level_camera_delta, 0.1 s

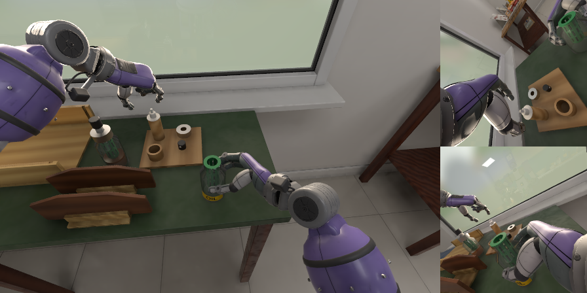R -13 411 293, -89 45 3, 4 0 100, 53, tips 15 12 124, 21 79 125, 4 81 125, -12 78 121. L -199 323 467, -15 92 35, -91 1 -42, 36, tips 15 -12 124, 15 -82 125, 6 -43 74, -10 -40 66. Base. Camera 484, 0 73 69, 100 0 0

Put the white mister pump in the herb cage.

R500502500500500500485t500541488i499478496m500488498r500495500 L497504505500498501501t500500500m500500500r500500500 B500500500
